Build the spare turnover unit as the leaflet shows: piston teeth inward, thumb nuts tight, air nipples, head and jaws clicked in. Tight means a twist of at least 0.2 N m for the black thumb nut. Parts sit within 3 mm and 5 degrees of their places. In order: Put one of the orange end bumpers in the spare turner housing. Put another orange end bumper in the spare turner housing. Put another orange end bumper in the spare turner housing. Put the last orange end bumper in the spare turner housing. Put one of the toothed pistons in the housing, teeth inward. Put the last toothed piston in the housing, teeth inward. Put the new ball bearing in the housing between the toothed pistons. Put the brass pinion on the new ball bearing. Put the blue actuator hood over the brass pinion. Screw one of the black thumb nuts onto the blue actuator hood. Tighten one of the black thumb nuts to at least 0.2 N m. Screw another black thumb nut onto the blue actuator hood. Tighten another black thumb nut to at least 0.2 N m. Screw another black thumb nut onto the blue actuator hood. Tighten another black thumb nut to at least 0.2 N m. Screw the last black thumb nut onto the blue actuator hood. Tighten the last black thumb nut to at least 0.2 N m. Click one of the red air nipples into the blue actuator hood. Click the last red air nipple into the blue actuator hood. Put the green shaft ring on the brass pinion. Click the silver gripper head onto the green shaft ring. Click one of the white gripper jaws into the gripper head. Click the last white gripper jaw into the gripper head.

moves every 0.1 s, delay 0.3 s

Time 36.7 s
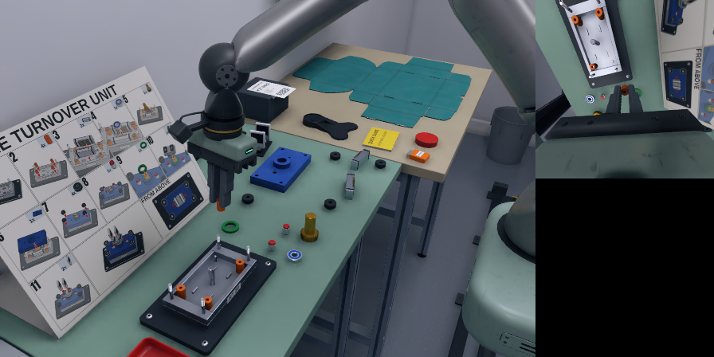C533 R480623417494599491418500557012e563524440

R499519495499499500500
R500509499
hold
R500500500
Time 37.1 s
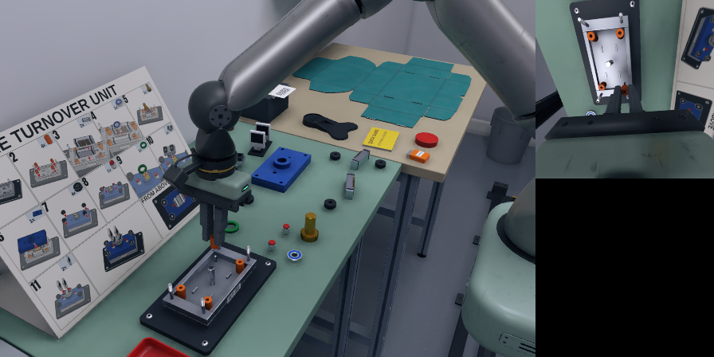C533 R478634407495599491412500547012e556529436

hold
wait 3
R500504501
R500508501
R500510500
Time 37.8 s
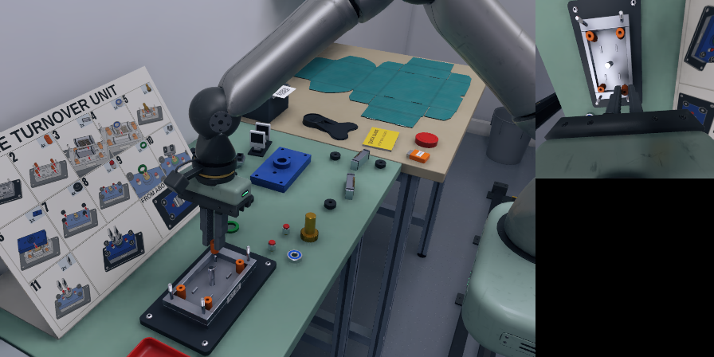C533 R478635407495599490412500547012e555530437

R501510500
R500509500
R500507500
R500504500
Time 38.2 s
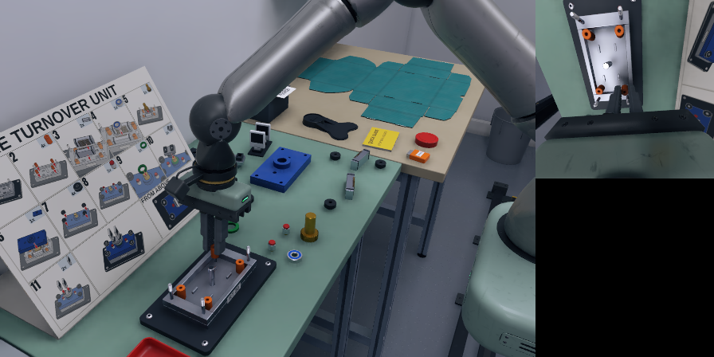C533 R478638407495599490412501547012e554531437

hold
hold
R500500500501500500514
R500500500501500500509
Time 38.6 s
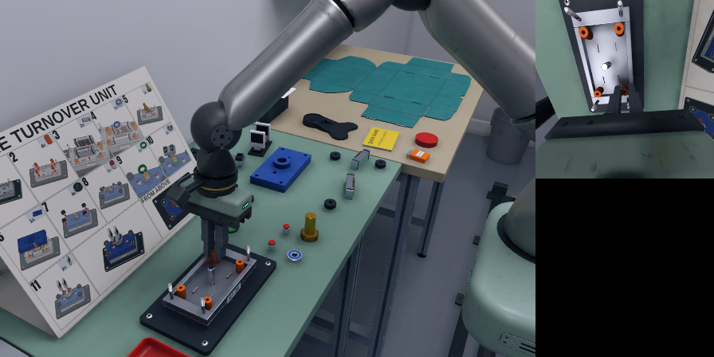C533 R479641407495599490412500547012e553533437

R500500500
hold
hold
hold
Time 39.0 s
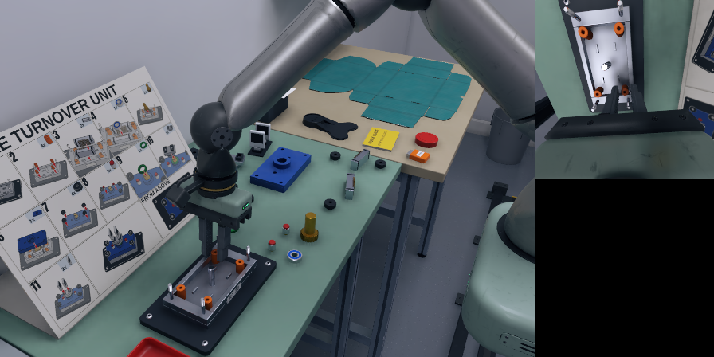C533 R479641407495599491412500547021e552532436

R500492500
R502482501
R508470507500499500500
R516464514500497500515
R527474524501496500500
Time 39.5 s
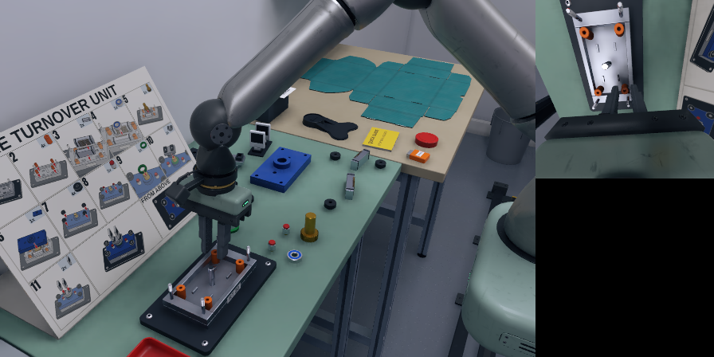C533 R479639407495599491412500547021e553532436

R536489531501495499500
R540502535501494498500
R540508536502494499500
R540510535502494499500e526490515
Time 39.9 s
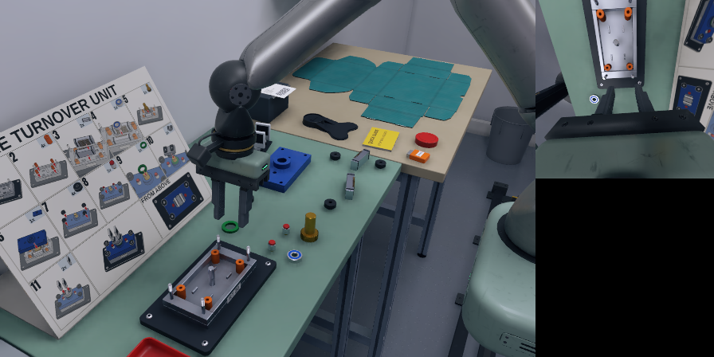C533 R488627415495600492410499543036e563523439

R541511535502495499500
R541511536501495499500
R540510535501494499500
R540510535502494499500
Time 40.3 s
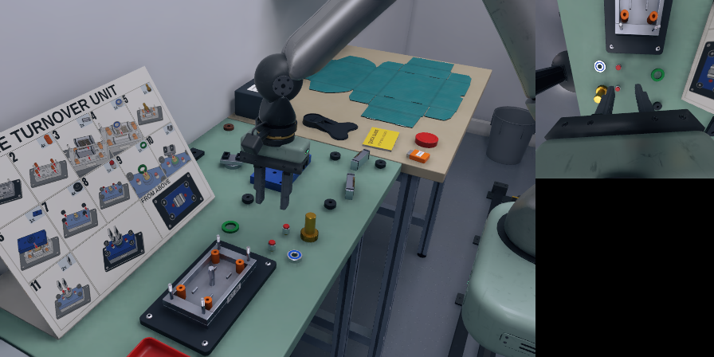C533 R505630431497600494406500535036e576517445

R540511535502494499500
R540511535502494499500
R540510536502495499500
R537509533502495499500
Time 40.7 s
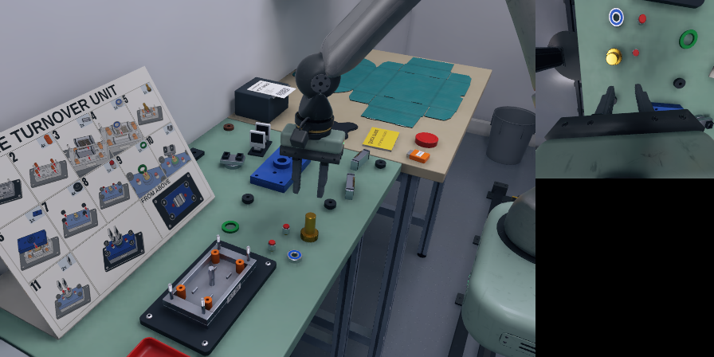C533 R523635447499600496404500526036e587513450

R533509528502496500500
R523506520501497500500
R514503513501498499500
R506502506
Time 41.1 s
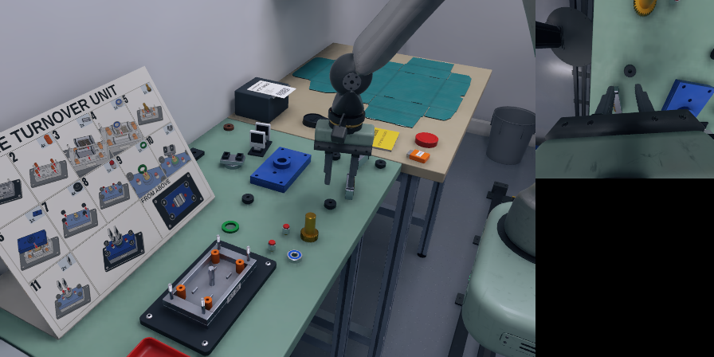C533 R539639462500600499402500519036e596511453

hold
R500500500500500500500
R500500500
hold
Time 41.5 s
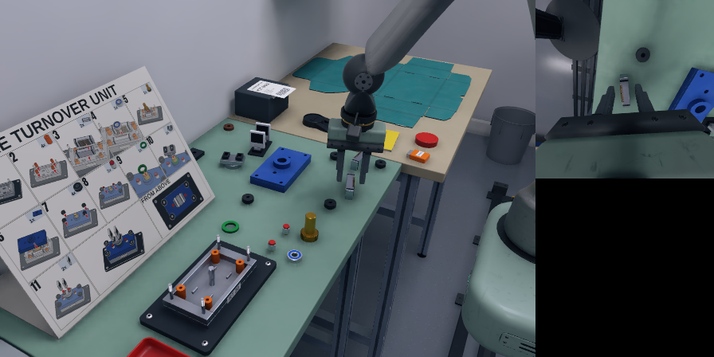C533 R545641467500600500401500516036e599511455

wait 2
R500506500500499500500
R500512500
R500514500
R501511500
R500506499
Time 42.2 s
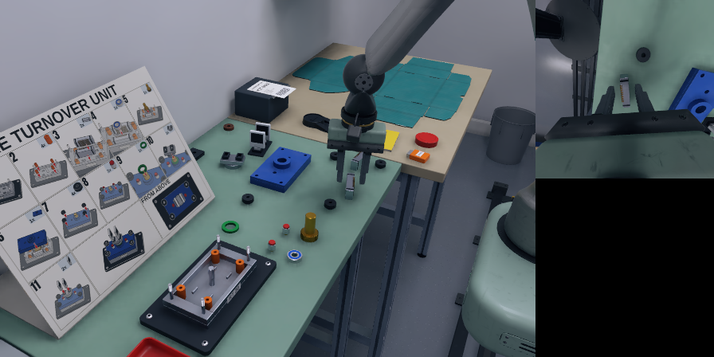C533 R545642467500600500401500515036e599512455

hold
hold
R500500501500500500464
hold
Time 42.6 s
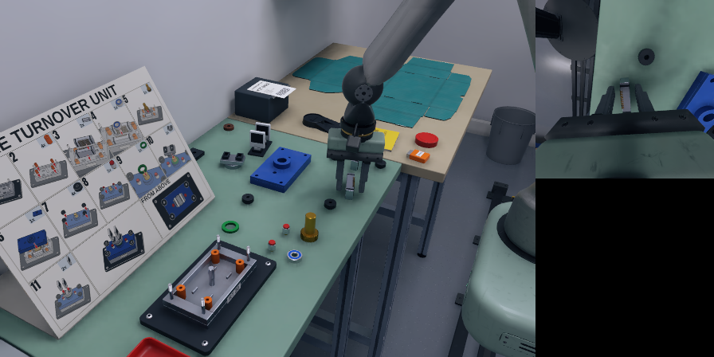C533 R545646467500600499401500515036e596514458

R500500500
hold
hold
hold
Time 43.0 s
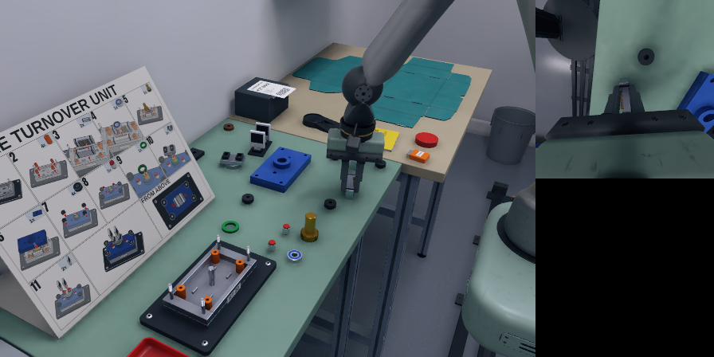C533 R545647467500600499401500515016e596514458

R500492500
R498484498
R492473492500501500500
R483466484500502500500
R474472475500503500500
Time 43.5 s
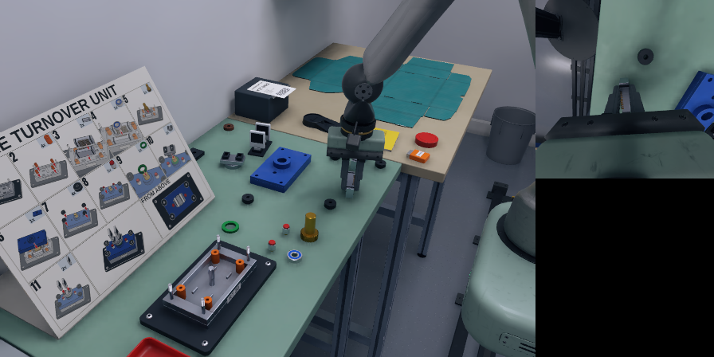C533 R545644467500600500401500515015e597513457

R468482469500504500500
R464491465500505500500
R463494464500505500500
R462496464500504500500
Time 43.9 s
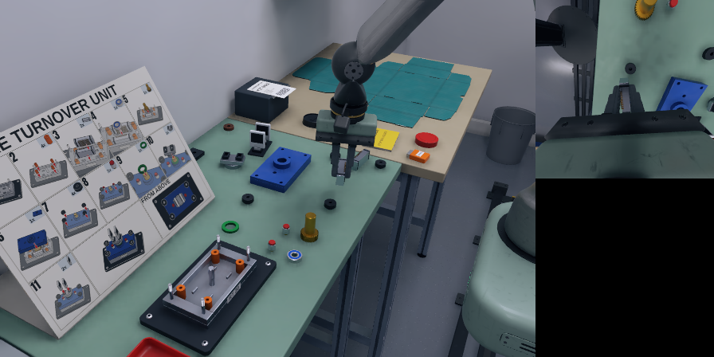C533 R536632458500600500402500519015e599509449

R463497464500504500500
R463497464500505501500
R463496465500505501500
R463496464500505500500
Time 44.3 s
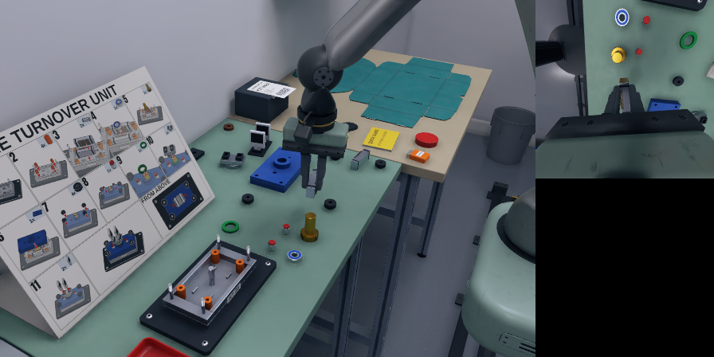C533 R522630444500600500403500525015e589510445

R463496464500505500500
R463496465500505501500
R463496464500505501500
R463496464500504500500e470518488
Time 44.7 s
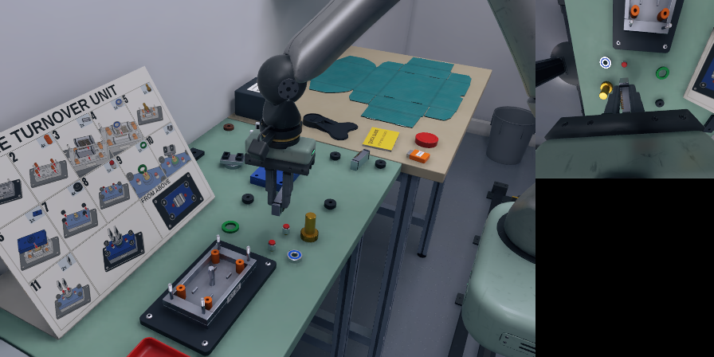C533 R504628426500600500406500533015e576515442

R462497464500504500500e470520487
R463499465500505500500
R464502465500505501500
R469510470500504501500
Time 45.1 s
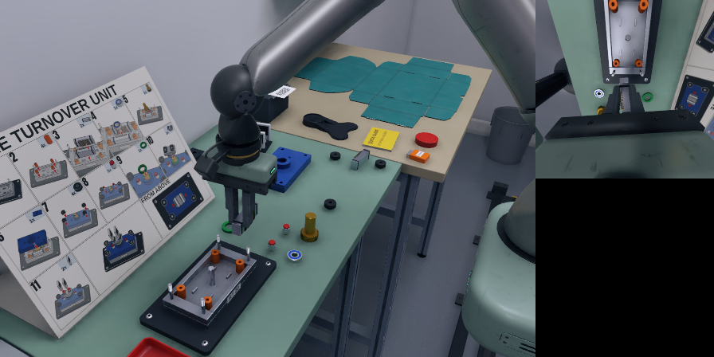C533 R490627412500600500408500539015e563522436

R477517477500503500500
R486518487
R495514495500501501500
R499507499
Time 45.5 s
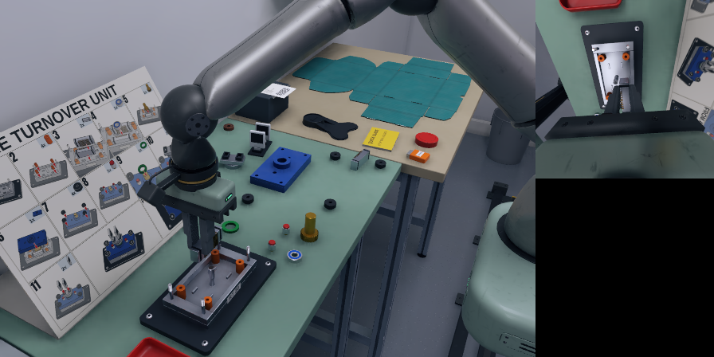C533 R473630395500600500411500546015e551532428

R500502500
hold
hold
hold
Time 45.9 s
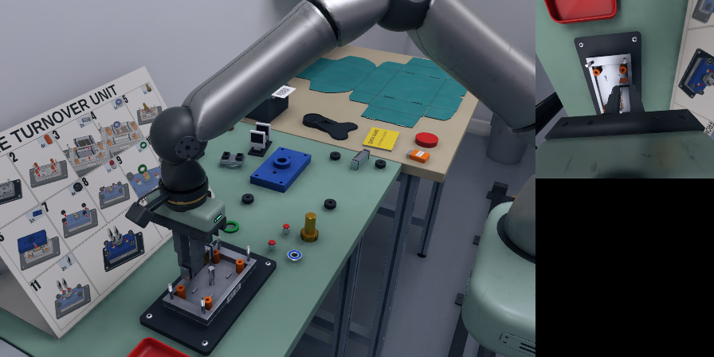C533 R471635393500600500412500547015e546537425

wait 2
R500505500
R501510500
R501511500
R500509500
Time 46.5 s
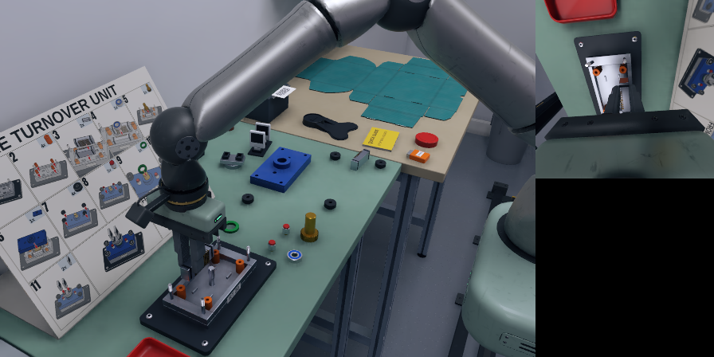C533 R471635393500600500412500547015e546537425

R500509500
R500508500
R500504500
hold
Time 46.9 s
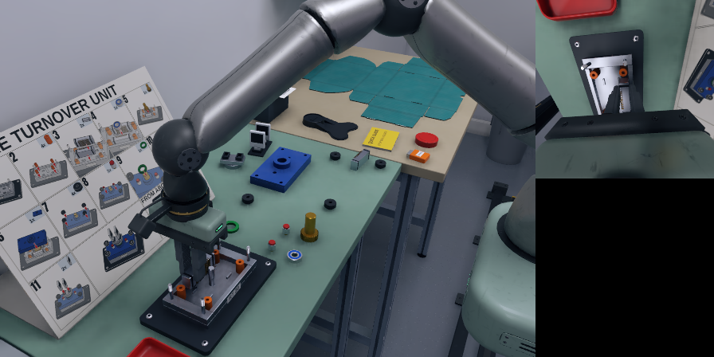C533 R471640393500600500412500547015e545539425

hold
R500500500500500500514
R500500500500500500508
hold
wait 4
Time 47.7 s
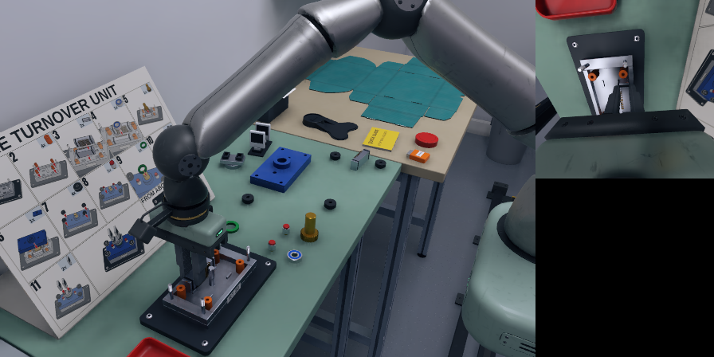C533 R471642393500600500412500547015e544540425

hold
R500492500
R502481502
R509470511
R517467521500500500513
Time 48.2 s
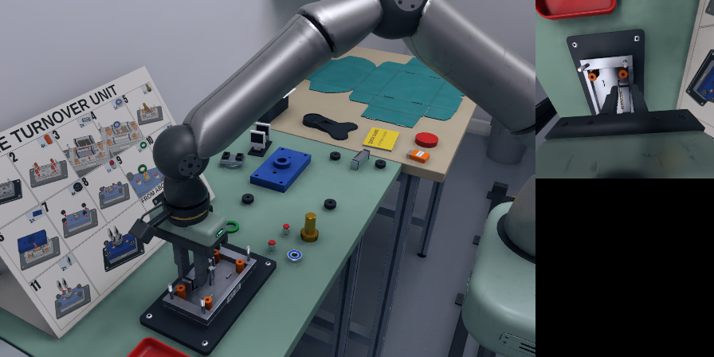C533 R471642393500600500412500547023e544539425

R527476533500501499500
R533491540500502499500
R535501543
R535505543500501500500e527484522
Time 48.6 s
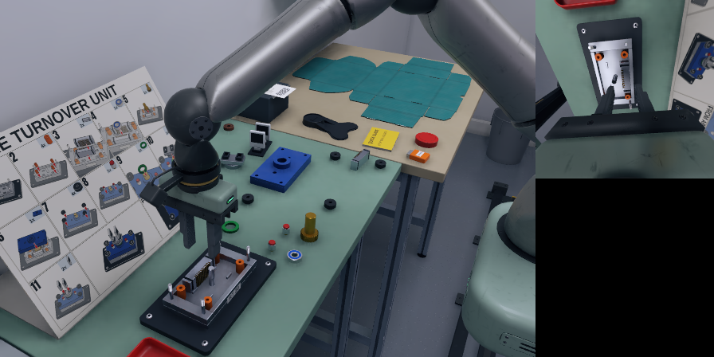C533 R476629400499600500412499547036e551532428

R535507542
R535506543500502499500
R535505543
R535506543500501500500
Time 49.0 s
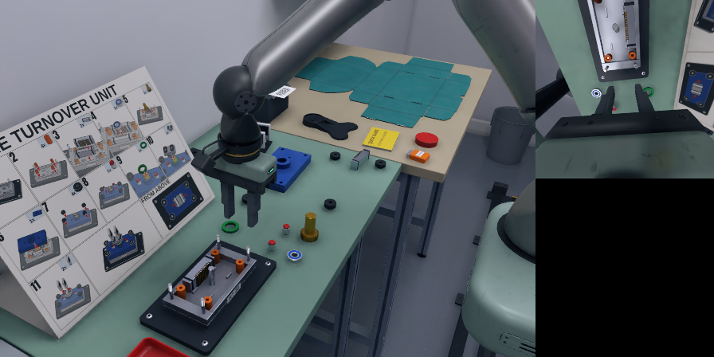C533 R491629419499600500413500549036e564522437

R535507543500502500500
R535507543
R536506543
R536506543500502500500
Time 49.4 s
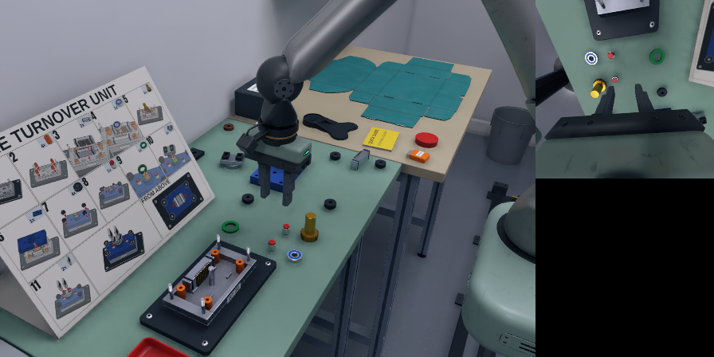C533 R507632438499600500414500551036e575517444

R535506543
R535506543501502499500
R535506543
R535506543500501500500
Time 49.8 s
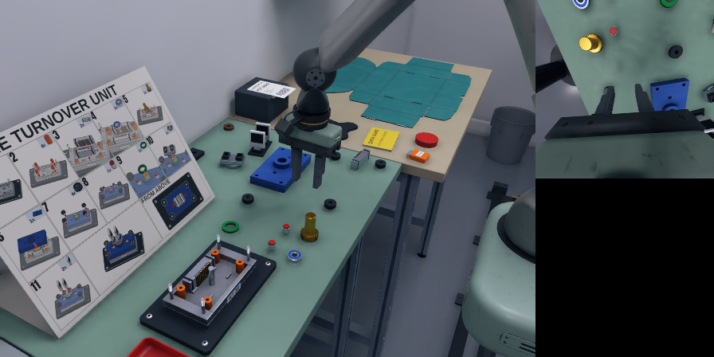C533 R522635457499600500416500554036e586513450

R536507544500502500500
R535507542
R532506540500501500500
R529505536500501500500e518505516
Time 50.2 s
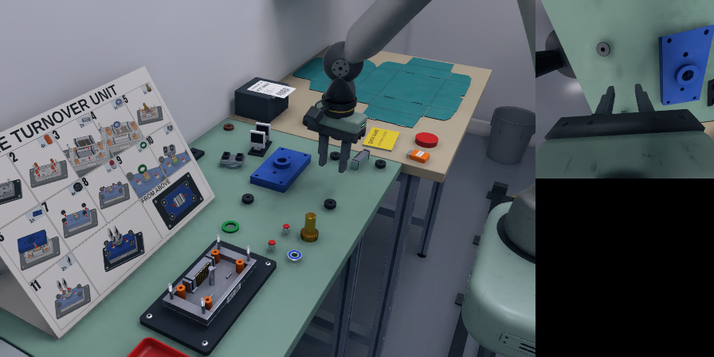C533 R538638476500600500417500555036e595513455

R521504526e514504512
R513502515
R506501507
R502500502500501500500
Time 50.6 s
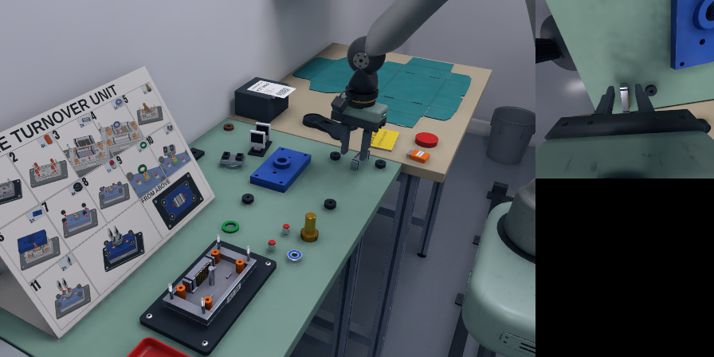C533 R551640493500600500418500557036e603514462

hold
hold
hold
hold
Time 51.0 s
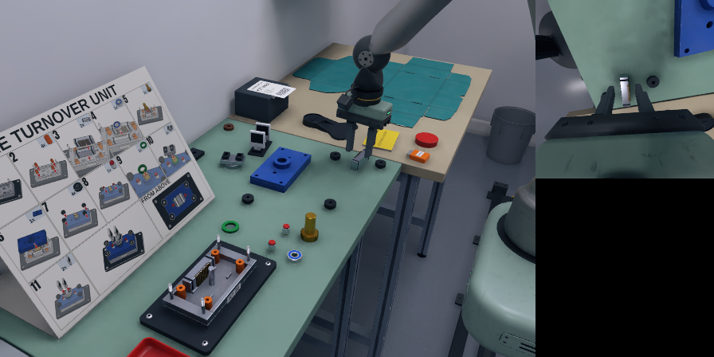C533 R553641496500600500418500557036e605515464

hold
R499507500
R499513500500499500500
R500514500
R500511499
hold
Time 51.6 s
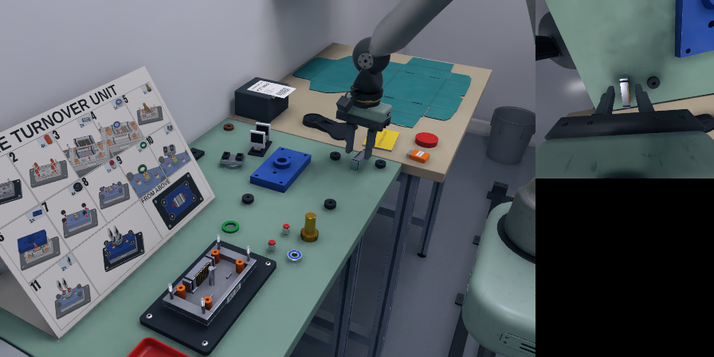C533 R553642496500600500418500557036e605516465

R500502500
hold
R500500500500500500464
hold
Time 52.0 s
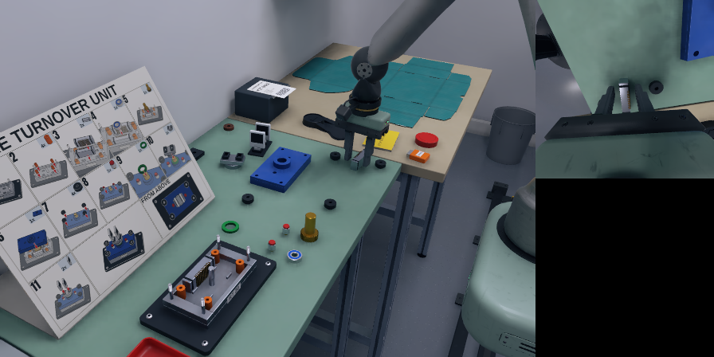C533 R553646496500600500418500557036e603518467

hold
hold
hold
hold
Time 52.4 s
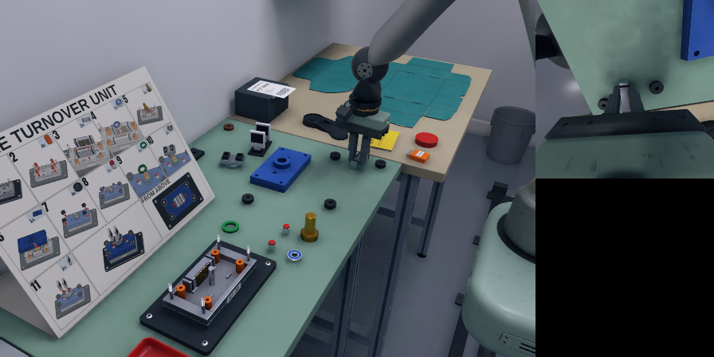C533 R553647496500600500418500557015e603518467

R499492499
R496483494
R488479481501499500500
R478479467
R472484458500499499500
R470490455
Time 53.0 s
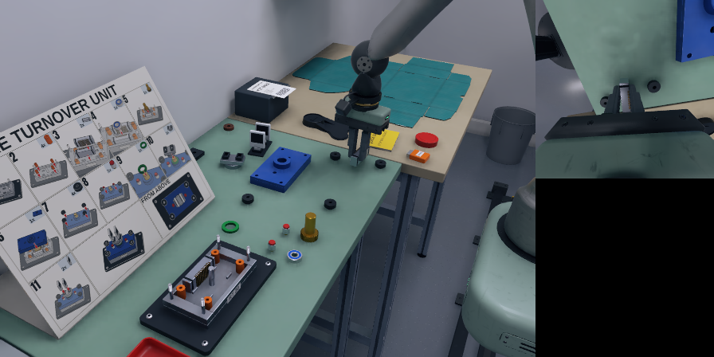C533 R552642494500600500418500557015e604516465

R469493455500498500500
R469493455500498500500
R469493454
R469494454500499500500
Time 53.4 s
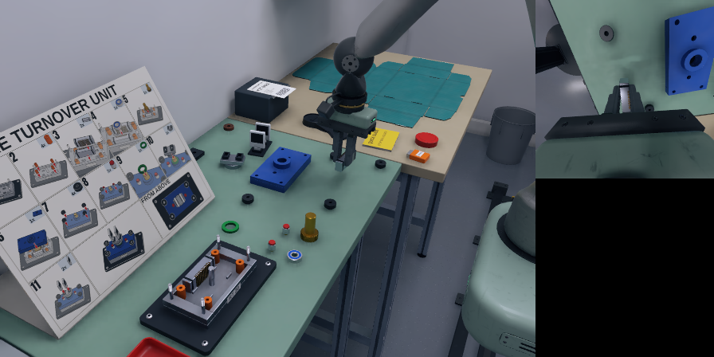C533 R540636475500600500417500555015e599511455

R470494454500498500500
R470494454
R469493454499499500500
R469493455499498500500
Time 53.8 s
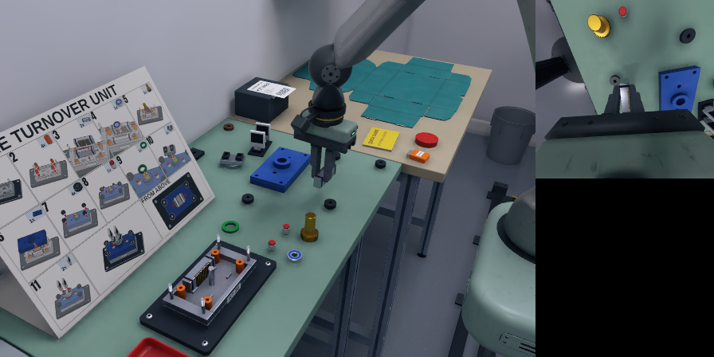C533 R526633455500600501415500553015e591511448

R469494455
R469494454500499501500e477508490
R469493454500498501500
R469493455500498500500
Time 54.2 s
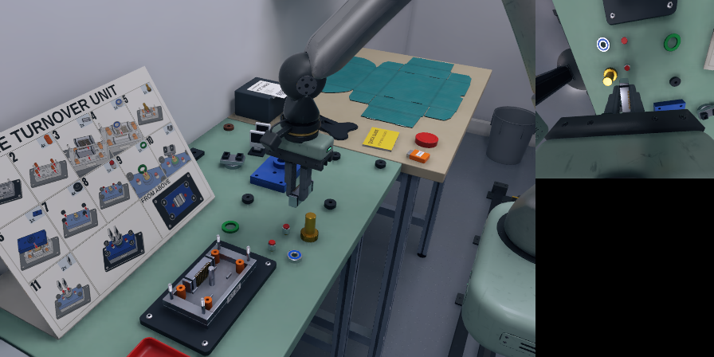C533 R513630434501600500414501551015e582512442

R470494454
R470494454500499500500
R469495455500498501500
R470499456
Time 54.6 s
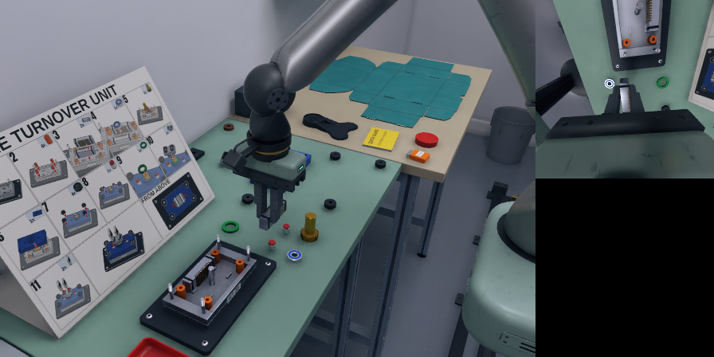C533 R501628416500600500413500549015e571516437

R474509461500499500500
R479518469500499500500
R487520482
R495516493
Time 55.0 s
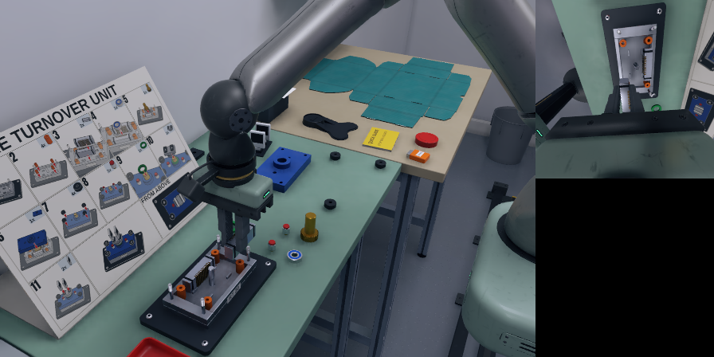C533 R487627394500600500412500548015e560523429

R499508499
hold
hold
hold
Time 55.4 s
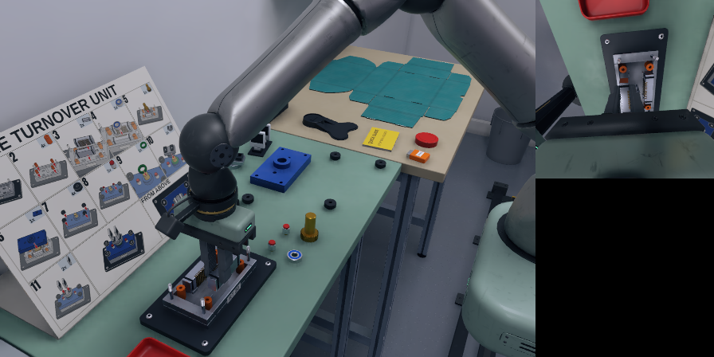C533 R482635387500600500412500547015e551530424

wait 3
R501505500
R501511500
R500512500
R500510500
R500508500
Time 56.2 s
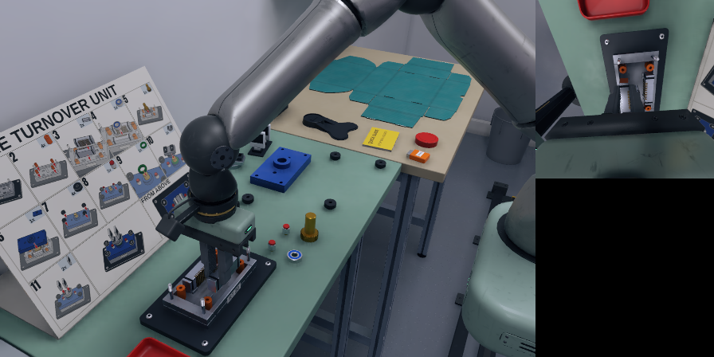C533 R482636387500600500412500547015e551531424

R500507500
R501505500
hold
hold
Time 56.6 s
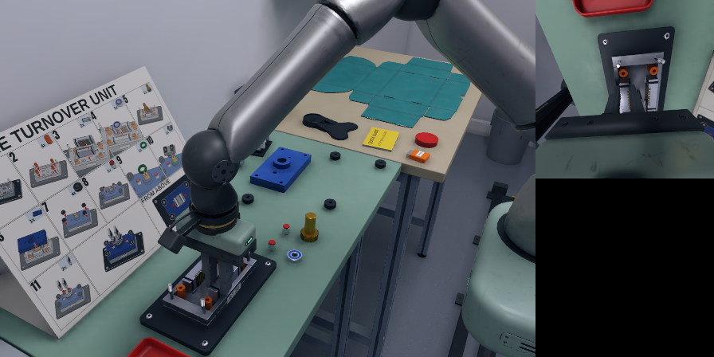C533 R482640387500600500412500547015e549533423

R500500500
R500501500500500500514
R500501500500500500508
hold
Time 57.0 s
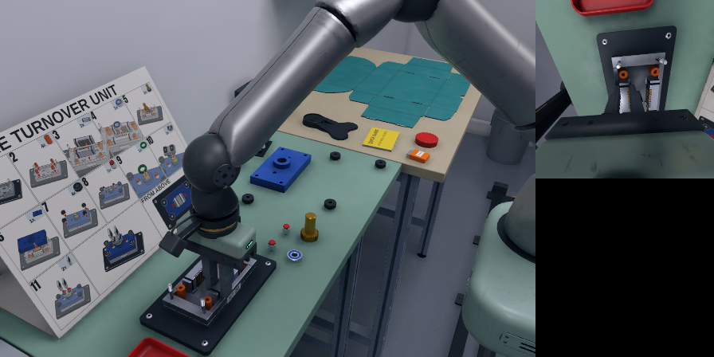C533 R482642387500600500412500547015e549533423

hold
hold
hold
hold
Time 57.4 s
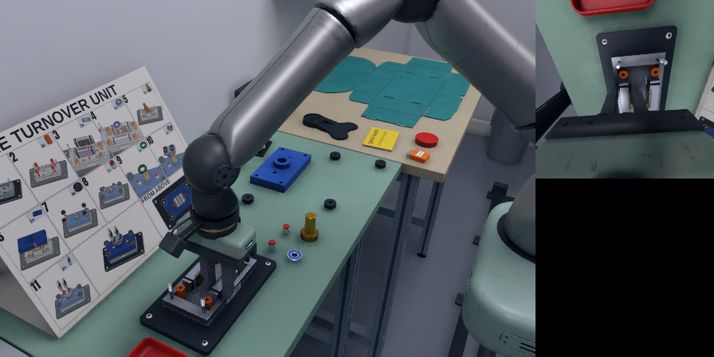C533 R482642387500600500412500547023e548533423

R500492500
R501484501500501500500
R507473506500506500500
R514467513500513500500
R524474522500523500500
R532488529500531499524
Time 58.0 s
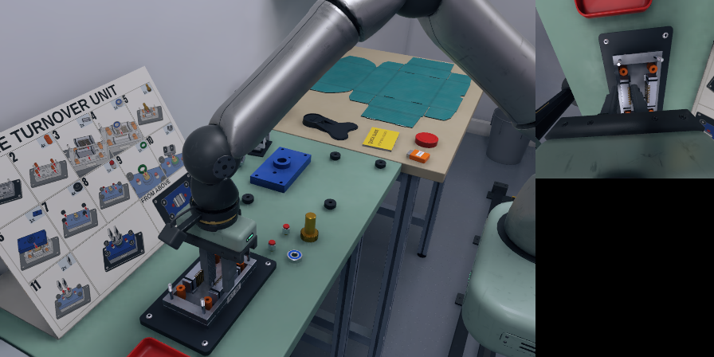C533 R483637387500600500413500549023e550532423

R536499532500534499500
R537506533500535500500e527481505
R536512532500535500500
R534516531500533499500
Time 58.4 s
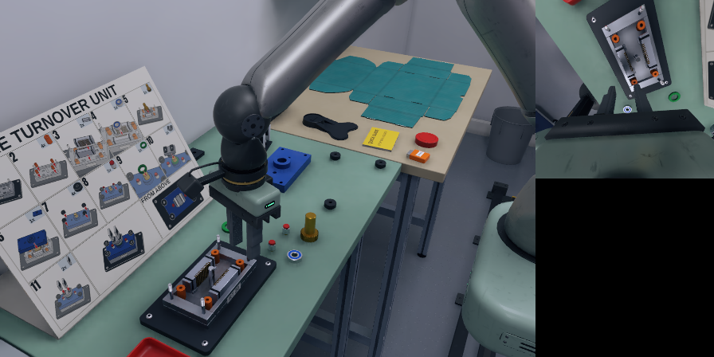C533 R494628398500600500437500578046e562520425

R528521524500526499500
R520525517500519500500
R511522510500510500500
R504515504500504500500
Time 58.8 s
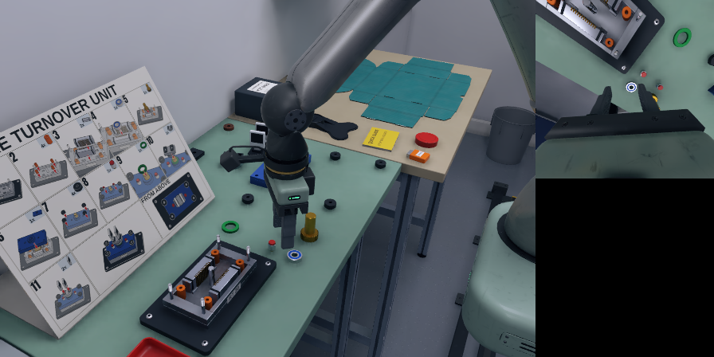C533 R508633410500600500478500598047e572513427

R501507501
hold
hold
hold
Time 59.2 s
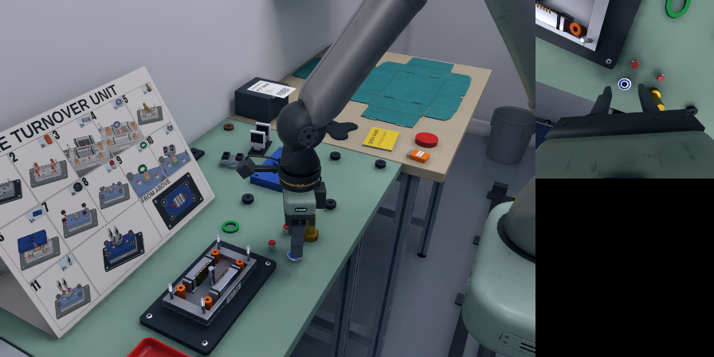C533 R513642416500600500497500600047e571514427

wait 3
R499508500
R499516500
R499518500
R500514499
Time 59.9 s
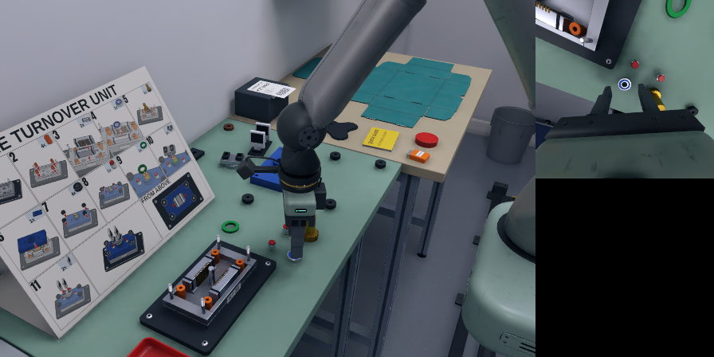C533 R513642416500600500497500600047e570514427

R500507499
R500502500
hold
R500500500500500500460
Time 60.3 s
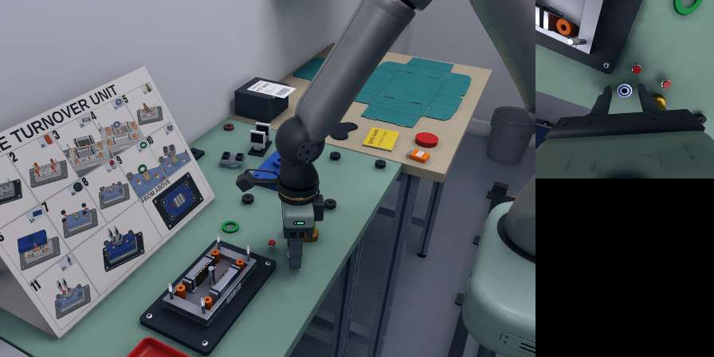C533 R513649415500600500497500600047e566518428

R500500500500500500460
R500500500500500500460
R500500500500500500490
R500500500500500500490
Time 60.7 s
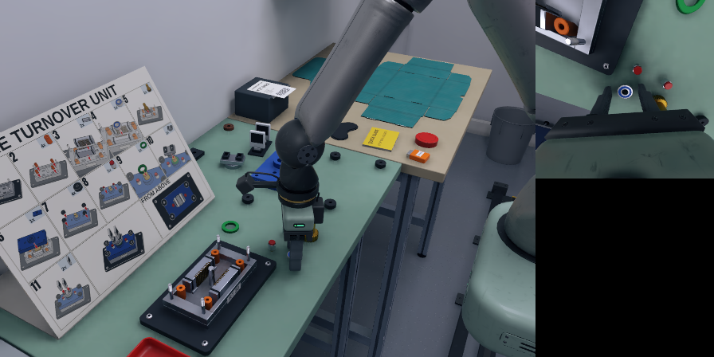C533 R513650415500600500497500600033e565518428

R500500500500500500490
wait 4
R500491500
R498480499500501500500
R490468494500504500500
R480461488500508499500
R469466481500513499500
